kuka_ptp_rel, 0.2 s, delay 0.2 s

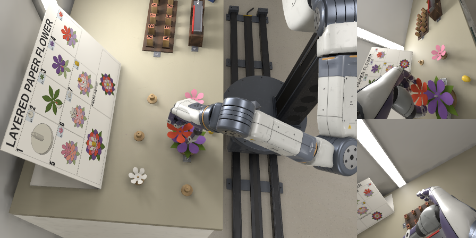R joints 104 33 -82 136 -123 90 -17, 457 0 260, 37 70 -61, 77 -59 -22, 96, tips 15 -12 123, 21 106 124, 4 106 125, -13 107 122, -28 104 102. L joints -14 56 37 115 83 -80 -54, 435 462 91, 31 20 -93, -59 81 -2, 38, tips 15 -10 124, 15 -83 125, 6 -44 72, -10 -40 65, -22 -39 59. Torso joints 630. Camera 446 832 856, 0 -46 -89, -100 -7 4

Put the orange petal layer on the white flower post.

R: PTP_REL {A1 -0.03, A2 0.02, A3 -0.03, A4 -0.05, A5 -0.03, A6 -0.05, A7 -0.04}
L: PTP_REL {A1 -0.56, A2 -0.94, A3 0.29, A4 -0.02, A5 -0.09, A6 -0.17, A7 -1.22}
L: GRIP(37.0)
